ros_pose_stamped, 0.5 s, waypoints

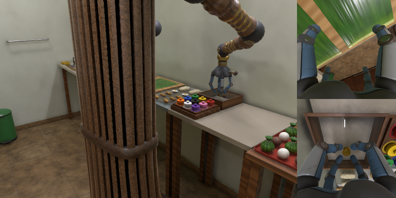R 771 -14 83, 0 0 -100, -58 82 0, 41, tips 0 -30 179, 31 0 179, 0 31 179, -31 0 178. L 617 737 163, 0 0 -100, 0 -100 0, 195, tips 0 110 179, 110 0 179, 0 -110 179, -110 0 179. Base. Camera -667 -751 581, 67 67 -34, 70 -71 -2
right_pose: {position: {x: 0.7707, y: -0.0143, z: 0.0832}, orientation: {x: 0.304, y: -0.953, z: -0.001, w: 0.002}}
right_gripper: {position: 0.0409}
right_thumb: {thumb_x: 0.0000, thumb_y: -0.0296, thumb_z: 0.1788}
right_index: {index_x: 0.0309, index_y: 0.0004, index_z: 0.1787}
right_middle: {middle_x: 0.0002, middle_y: 0.0309, middle_z: 0.1786}
right_ring: {ring_x: -0.0312, ring_y: 0.0002, ring_z: 0.1784}
left_pose: {position: {x: 0.6167, y: 0.7367, z: 0.1633}, orientation: {x: 1.000, y: 0.000, z: -0.001, w: 0.000}}
left_gripper: {position: 0.1954}
left_thumb: {thumb_x: 0.0000, thumb_y: 0.1098, thumb_z: 0.1788}
left_index: {index_x: 0.1099, index_y: 0.0000, index_z: 0.1788}
left_middle: {middle_x: 0.0000, middle_y: -0.1098, middle_z: 0.1788}
left_ring: {ring_x: -0.1098, ring_y: 0.0000, ring_z: 0.1788}
base: {forward: 0.0000, left: 0.0000, turn_left: 0.000}

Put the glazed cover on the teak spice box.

right_pose: {position: {x: 0.7708, y: -0.0152, z: 0.0760}, orientation: {x: 0.303, y: -0.953, z: -0.001, w: -0.001}}
right_gripper: {position: 0.0251}
right_thumb: {thumb_x: 0.0000, thumb_y: -0.0214, thumb_z: 0.1784}
right_index: {index_x: 0.0213, index_y: 0.0004, index_z: 0.1788}
right_middle: {middle_x: 0.0002, middle_y: 0.0219, middle_z: 0.1787}
right_ring: {ring_x: -0.0237, ring_y: -0.0003, ring_z: 0.1784}
left_pose: {position: {x: 0.6167, y: 0.7365, z: 0.1633}, orientation: {x: 1.000, y: 0.000, z: -0.001, w: 0.000}}
base: {forward: -0.0001, left: 0.0000, turn_left: 0.000}
